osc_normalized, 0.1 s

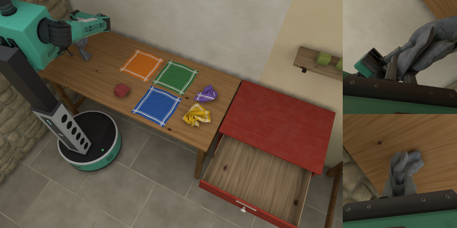R 552 105 983, -2 15 -99, -36 -92 -14, 16. L 525 107 1014, 94 -35 -4, 26 78 -57, 12. Base. Camera -707 -1181 2385, 48 20 -85, 33 -94 -4

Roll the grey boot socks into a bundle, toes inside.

[0.001, -0.002, 0.001, -0.006, 0.002, 0.004, 0.80, -0.001, -0.003, 0.003, 0.042, -0.007, -0.006, 0.65, 0.000, 0.000, 0.000]
